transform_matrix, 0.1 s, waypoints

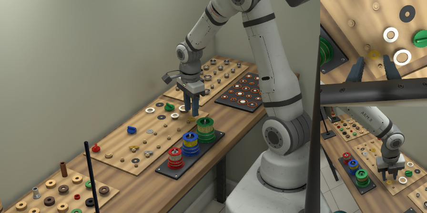R 456 -142 48, 1 1 -100, 87 -49 0, 39. Camera -362 1234 994, 49 -71 -50, -84 -53 -7
matrix: 0.488 0.873 0.008 0.456 0.873 -0.488 0.005 -0.142 0.009 0.004 -1.000 0.048; gripper: 0.039

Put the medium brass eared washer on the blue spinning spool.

matrix: 0.473 0.881 0.010 0.456 0.881 -0.473 0.001 -0.142 0.006 0.008 -1.000 0.048
